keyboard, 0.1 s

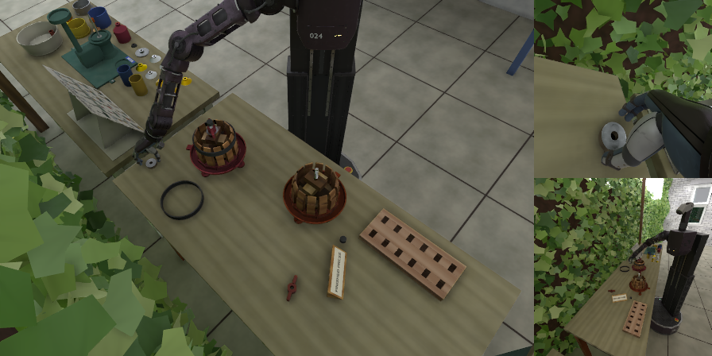R -517 1057 792, 1 99 -11, -100 0 -9, 55, tips 13 6 105, 20 74 105, 6 74 105, -8 34 55, -17 32 50. Base. Camera 1082, -5 83 55, 100 7 0

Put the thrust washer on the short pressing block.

> f5 w1 x8 thumb 0 8 0 index 0 -4 0 middle 0 -4 0 ring 0 0 -2 little 0 0 -1
